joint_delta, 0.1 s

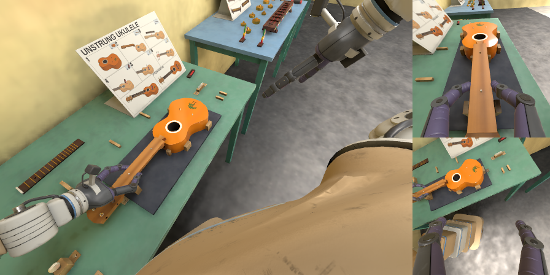R joints 39 122 -4 144 -59 34 -122, 261 -375 301, 39 20 -90, 10 -98 -17, 126, tips 0 -74 146, 0 74 147. L joints 18 24 -28 117 -59 -34 140, 381 42 70, 41 -71 -57, -87 -49 -1, 31, tips 0 24 145, 0 -24 146. Torso joints 540. Base. Head -31 54. Camera 79 -40 548, 50 -31 -81, -52 -85 0

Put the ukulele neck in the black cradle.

R500500500500500500500500 L484498500484523505464485t500478491i500532485
